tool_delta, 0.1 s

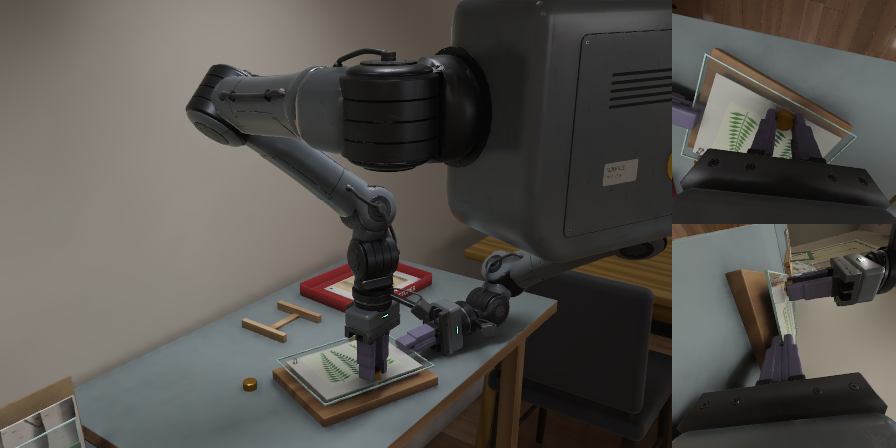R 121 641 1183, -84 13 -52, -11 -99 -7, 4. L 55 624 1071, 0 100 -1, -63 0 -78, 25. Base. Camera 682, 0 32 95, 100 1 0

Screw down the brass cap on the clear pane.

R500499500501500500501 L501500501500500510511
